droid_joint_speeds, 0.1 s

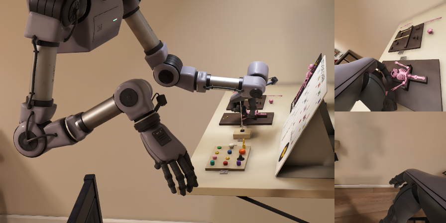R joints -20 10 136 0 -90 40, 326 -305 162, -8 23 -97, 84 -50 -19, 96, tips 15 -12 123, 26 105 124, 5 106 125, -16 106 122, -40 102 103. L joints 16 13 64 -17 -104 129, 397 477 25, 2 2 -100, 71 -70 0, 5, tips 15 -32 108, 22 -61 110, 5 -43 74, -11 -40 66, -27 -38 59. Torso joints 690. Base. Camera 678 -1446 724, -28 91 -32, 96 26 -11

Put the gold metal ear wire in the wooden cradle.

[0.00, 0.00, 0.00, 0.00, 0.00, 0.00, 0.00, 0.000, 0.000, 0.000, 0.000, 0.000, 0.000, 0.000, 0.000, 0.000, 0.000, 0.000, 0.000, 0.000, 0.000, 0.000, -0.02, 0.01, 0.10, 0.01, -0.08, -0.03, 0.95, 0.000, 0.000, 0.000, 0.000, 0.000, 0.000, 0.000, 0.000, 0.000, 0.000, 0.000, 0.000, 0.000, 0.000, 0.000, 0.000, 0.000, 0.000, 0.00]
